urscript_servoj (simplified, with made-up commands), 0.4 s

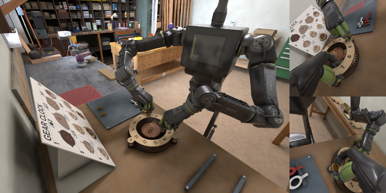R joints 74 39 -87 84 115 -70 -76, 456 -121 909, 0 0 -100, -38 92 0, 28, tips 16 26 124, 23 69 125, 6 68 125, -10 41 66, -22 39 59. L joints 37 27 -45 107 46 -73 1, 466 46 895, 2 -1 -100, -63 78 -2, 26, tips 15 -27 124, 23 -67 125, 6 -68 125, -10 -43 56, -22 -42 51. Torso joints 459. Base. Camera 886 252 1362, -63 -55 -54, -67 75 2
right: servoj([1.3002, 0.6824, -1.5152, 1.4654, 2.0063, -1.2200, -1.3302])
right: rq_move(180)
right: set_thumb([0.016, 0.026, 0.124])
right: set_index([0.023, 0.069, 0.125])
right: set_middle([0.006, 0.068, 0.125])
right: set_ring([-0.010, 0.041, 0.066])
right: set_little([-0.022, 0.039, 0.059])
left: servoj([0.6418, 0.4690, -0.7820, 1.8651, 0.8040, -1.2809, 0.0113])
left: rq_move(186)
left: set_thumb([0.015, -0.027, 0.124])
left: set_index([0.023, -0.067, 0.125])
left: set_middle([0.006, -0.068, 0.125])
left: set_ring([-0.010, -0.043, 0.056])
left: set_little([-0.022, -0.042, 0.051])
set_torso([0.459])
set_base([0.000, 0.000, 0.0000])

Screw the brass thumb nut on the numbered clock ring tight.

right: servoj([1.3033, 0.5955, -1.5016, 1.3454, 2.0325, -1.4010, -1.5604])
right: rq_move(209)
right: set_thumb([0.015, 0.031, 0.125])
right: set_index([0.023, 0.064, 0.125])
right: set_middle([0.006, 0.063, 0.125])
right: set_ring([-0.010, 0.041, 0.065])
right: set_little([-0.021, 0.039, 0.059])
left: servoj([0.6401, 0.4698, -0.7816, 1.8669, 0.8030, -1.2795, 0.0120])
left: rq_move(226)
left: set_thumb([0.017, -0.043, 0.120])
left: set_index([0.023, -0.059, 0.123])
left: set_middle([0.006, -0.060, 0.123])
